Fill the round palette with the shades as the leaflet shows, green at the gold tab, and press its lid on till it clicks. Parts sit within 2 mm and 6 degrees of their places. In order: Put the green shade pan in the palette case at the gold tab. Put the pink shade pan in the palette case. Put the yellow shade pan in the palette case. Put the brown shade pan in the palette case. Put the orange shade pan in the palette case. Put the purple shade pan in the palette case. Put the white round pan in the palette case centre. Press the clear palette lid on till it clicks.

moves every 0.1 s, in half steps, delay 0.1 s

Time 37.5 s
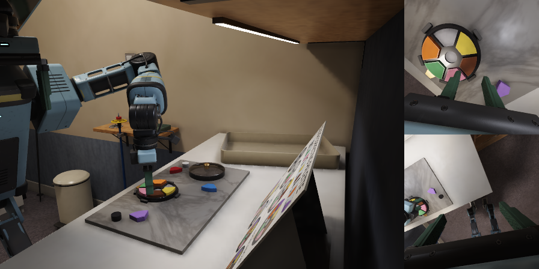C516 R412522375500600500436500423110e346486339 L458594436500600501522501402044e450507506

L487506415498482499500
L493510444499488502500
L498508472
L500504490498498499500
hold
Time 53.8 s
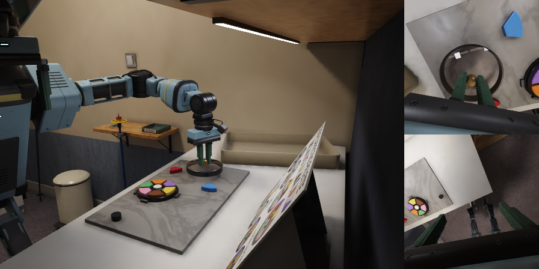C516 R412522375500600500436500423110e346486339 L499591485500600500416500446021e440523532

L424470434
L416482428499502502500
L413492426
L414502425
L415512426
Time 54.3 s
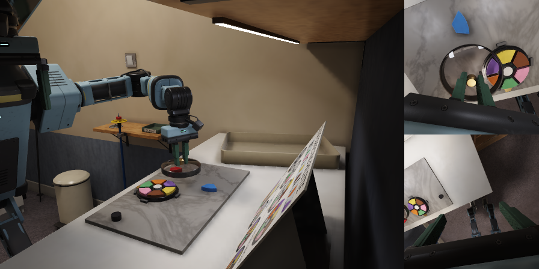C516 R412522375500600500436500423110e346486339 L481586469500600500415500447021e439523533

L426522435
L439530447e519484469
L463532466
L483526486
L495514497500500500500
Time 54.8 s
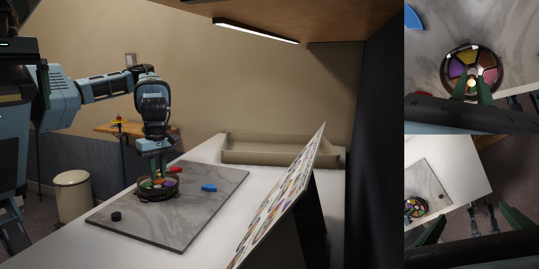C516 R412522375500600500436500423110e346486339 L463592453500600500415500447021e443518526

L498506499
hold
L500500500
hold
L500502500
L500506500
L500508500
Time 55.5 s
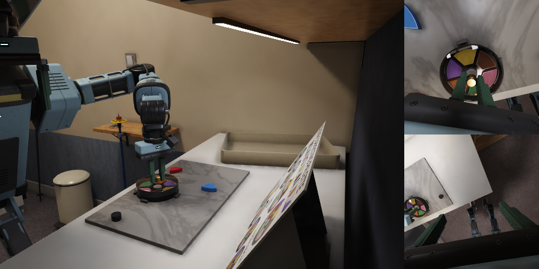C516 R412522375500600500436500423110e346486339 L463593453500600500415500447021e444518525

L500510500
L500512500
L500512500
L499514502
L500520503
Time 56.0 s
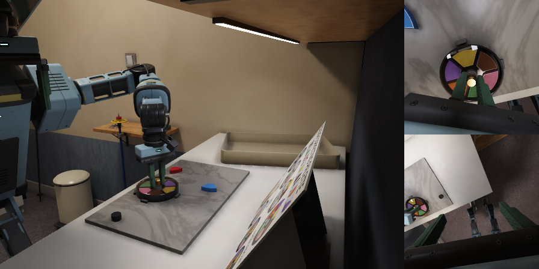C516 R412522375500600500436500423110e346486339 L463596453500600500415500447021e444518524

L500528503
L501534506
L501536506
hold
hold
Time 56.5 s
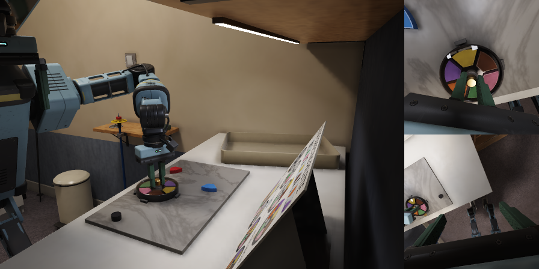C516 R411522375500600500436500423110e346486339 L462596453501600499415500447021e444518524

L500516503
L499502502
L500500500
hold
hold
hold
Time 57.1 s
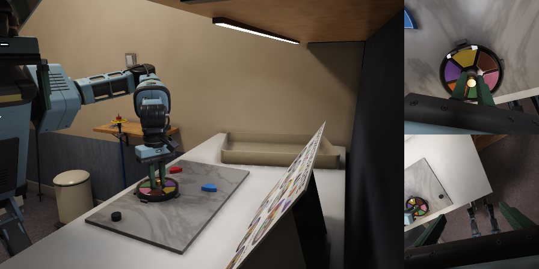C516 R412522375500600500436500423110e346486339 L463596453500600500415500447021e444518524

L500500500500500500523
hold
hold
hold
L500496500
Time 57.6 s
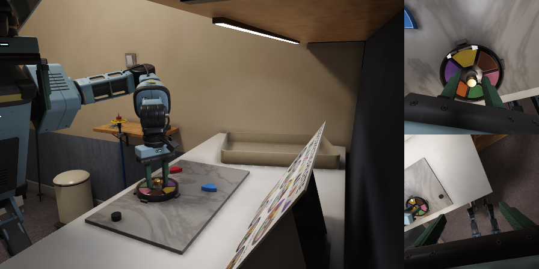C516 R412522375500600500436500423110e346486339 L463596453500600499415500447044e444518524

L500484500
L500466503
L509444521
L524428546
L539428574
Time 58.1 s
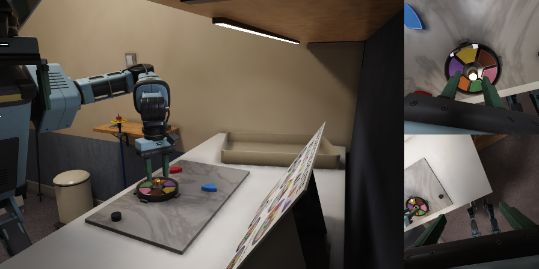C516 R412522375500600500436500423110e346486339 L463591454500600500415500447044e442518528

L548436592
L550450596
L547462589
L534474566
L522484542
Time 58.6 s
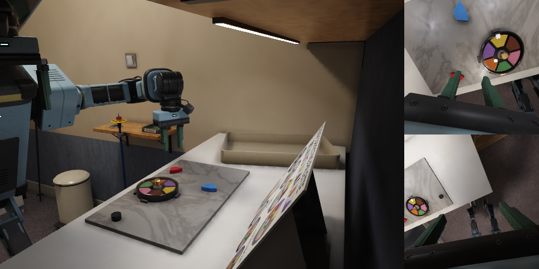C516 R412522375500600500436500423110e346486339 L475573477500600499415499447044e433533540

L511494520
hold
L502500501
hold
hold
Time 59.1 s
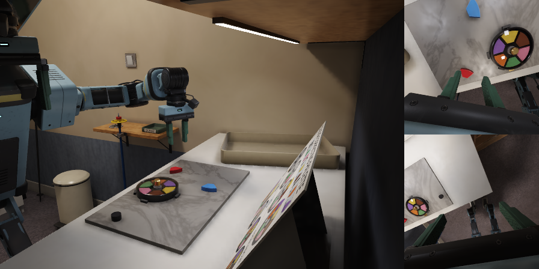C516 R412522375500600500436500423110e346486339 L478571482500600499415500447044e431536541

hold
hold
hold
hold
hold
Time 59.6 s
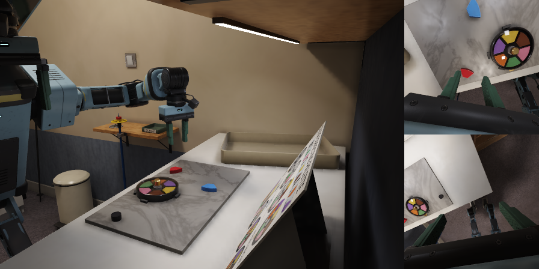C516 R412522375500600500436500423110e346486339 L478571482500600500415500447044e432536541

done
